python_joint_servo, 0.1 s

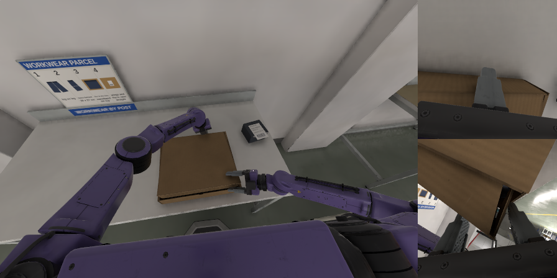R joints 6 80 125 128 -24 -21 -147, 323 -124 116, 25 88 -40, -81 -4 -59, 62. L joints 77 -5 71 35 -66 -57 -120, 656 -43 68, 26 -24 -94, 5 -96 26, 0. Torso joints 835. Base. Head -6 54. Camera 122 -7 741, 58 -6 -81, -10 -100 0
right.servo_j([0.099, 1.403, 2.174, 2.239, -0.424, -0.361, -2.564])
right.gripper.move(0.062)
left.servo_j([1.347, -0.090, 1.237, 0.613, -1.160, -0.992, -2.086])
left.gripper.move(0.000)
torso.move(0.835)
base.move(0.000, 0.000, 0.000)
head.move(-0.099, 0.949)

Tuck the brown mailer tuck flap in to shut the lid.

right.servo_j([0.095, 1.399, 2.174, 2.237, -0.424, -0.357, -2.575])
right.gripper.move(0.061)
left.servo_j([1.346, -0.093, 1.237, 0.608, -1.159, -0.993, -2.089])
head.move(-0.101, 0.949)
